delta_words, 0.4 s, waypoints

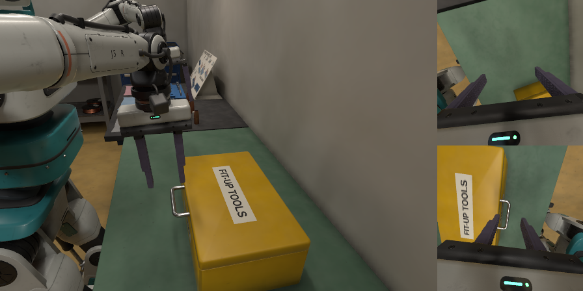R -105 319 451, 6 100 2, -97 7 -22, 56. L -157 269 838, 17 98 3, 98 -18 9, 128. Base. Camera 511, 1 46 89, 100 -3 0

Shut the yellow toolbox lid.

R left 11 up 46 near 35 tipright 1 open 45 L right 0 B500500500
